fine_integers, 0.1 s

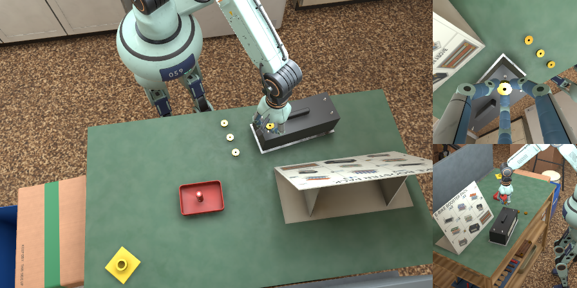R 523 115 157, 0 0 -100, -100 1 0, 20, tips 0 -18 147, 16 9 147, -15 9 146. Base. Camera 850 -241 1097, -35 18 -92, 51 86 -3
52256,11498,15722,-22061,22301,-1,1982,0,-1848,14658,1561,895,14663,-1491,870,14576,0,0,0

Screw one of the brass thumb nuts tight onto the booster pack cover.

52256,11498,15022,-22050,22311,0,475,0,-993,14272,686,159,14218,-789,368,14189,2,18,0
